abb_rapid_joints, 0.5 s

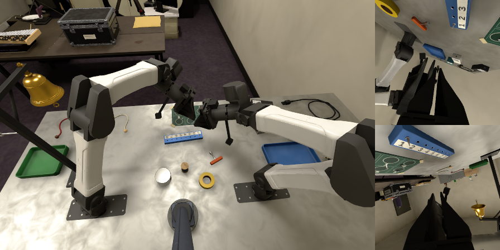R joints 25 -23 143 4 54 -16, 308 -83 919, 35 82 -46, -89 44 10, 12. L joints 38 32 73 59 33 -56, 334 -67 930, -40 -76 -52, 92 -33 -22, 6. Camera -86 -7 1437, 60 -6 -80, -9 -100 0
T_ROB_R: MoveAbsJ [25.4,-22.6,142.6,4.5,54.1,-15.7], vmax, fine, tool0;
T_ROB_R: g_MoveTo 11.6;
T_ROB_L: MoveAbsJ [37.5,31.7,73.0,59.5,32.5,-56.3], vmax, fine, tool0;
T_ROB_L: g_MoveTo 6.0;

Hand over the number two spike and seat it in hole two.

T_ROB_R: MoveAbsJ [60.1,-31.2,138.1,20.4,107.6,0.0], vmax, fine, tool0;
T_ROB_L: MoveAbsJ [43.7,28.6,87.2,41.2,50.7,-42.8], vmax, fine, tool0;
T_ROB_L: g_MoveTo 4.8;
